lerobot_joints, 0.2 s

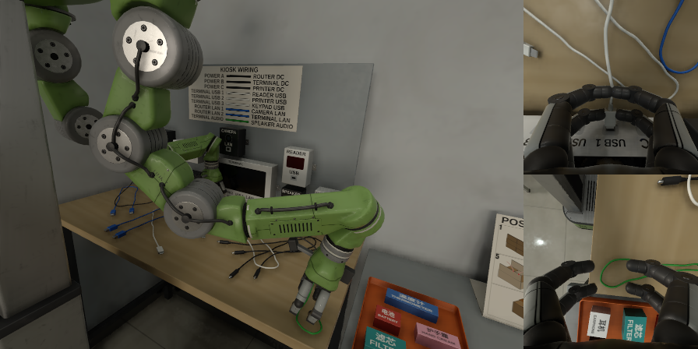R joints 66 -23 57 68 115 160 37, 221 -457 908, -4 29 -96, 99 14 1, 40, tips 18 -28 131, 18 28 131, -18 28 131, -18 -28 130. L joints -9 18 29 48 142 114 62, 593 114 895, 4 0 -100, 0 100 0, 0, tips 19 6 129, 18 -4 129, -18 -14 130, -18 14 130. Torso joints 815. Base. Camera -247 -581 1336, 85 46 -28, 49 -87 6
{"right_j1.pos": 66.1, "right_j2.pos": -23.3, "right_j3.pos": 56.8, "right_j4.pos": 67.5, "right_j5.pos": 114.8, "right_j6.pos": 160.2, "right_j7.pos": 37.0, "right_grip.pos": 31, "right_thumb_x.pos": 18.4, "right_thumb_y.pos": -27.8, "right_thumb_z.pos": 130.8, "right_index_x.pos": 18.4, "right_index_y.pos": 27.9, "right_index_z.pos": 130.6, "right_middle_x.pos": -18.4, "right_middle_y.pos": 28.4, "right_middle_z.pos": 130.8, "right_ring_x.pos": -18.4, "right_ring_y.pos": -27.6, "right_ring_z.pos": 130.5, "left_j1.pos": -9.4, "left_j2.pos": 18.4, "left_j3.pos": 29.2, "left_j4.pos": 47.7, "left_j5.pos": 142.1, "left_j6.pos": 114.0, "left_j7.pos": 61.7, "left_grip.pos": 0, "left_thumb_x.pos": 18.5, "left_thumb_y.pos": 6.3, "left_thumb_z.pos": 128.8, "left_index_x.pos": 18.4, "left_index_y.pos": -4.5, "left_index_z.pos": 129.0, "left_middle_x.pos": -18.4, "left_middle_y.pos": -13.9, "left_middle_z.pos": 129.6, "left_ring_x.pos": -18.4, "left_ring_y.pos": 14.1, "left_ring_z.pos": 129.7, "t1.pos": 814.6, "forward.pos": 0.0, "left.pos": 0.0, "turn_left.pos": 0.0}

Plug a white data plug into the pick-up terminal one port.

{"right_j1.pos": 66.1, "right_j2.pos": -23.3, "right_j3.pos": 56.8, "right_j4.pos": 67.5, "right_j5.pos": 114.8, "right_j6.pos": 160.2, "right_j7.pos": 37.0, "right_grip.pos": 32, "right_thumb_x.pos": 18.4, "right_thumb_y.pos": -27.6, "right_thumb_z.pos": 130.7, "right_index_x.pos": 18.4, "right_index_y.pos": 28.4, "right_index_z.pos": 130.4, "right_middle_x.pos": -18.4, "right_middle_y.pos": 28.5, "right_middle_z.pos": 131.2, "right_ring_x.pos": -18.4, "right_ring_y.pos": -27.9, "right_ring_z.pos": 130.6, "left_j1.pos": -9.4, "left_j2.pos": 19.2, "left_j3.pos": 28.6, "left_j4.pos": 47.4, "left_j5.pos": 142.3, "left_j6.pos": 112.9, "left_j7.pos": 62.3, "left_grip.pos": 0, "left_thumb_x.pos": 18.3, "left_thumb_y.pos": -11.3, "left_thumb_z.pos": 114.1, "left_index_x.pos": 18.4, "left_index_y.pos": 23.5, "left_index_z.pos": 104.9, "left_middle_x.pos": -18.4, "left_middle_y.pos": 15.9, "left_middle_z.pos": 106.9, "left_ring_x.pos": -18.4, "left_ring_y.pos": -15.5, "left_ring_z.pos": 106.8, "t1.pos": 814.6, "forward.pos": 0.1, "left.pos": 0.0, "turn_left.pos": 0.0}
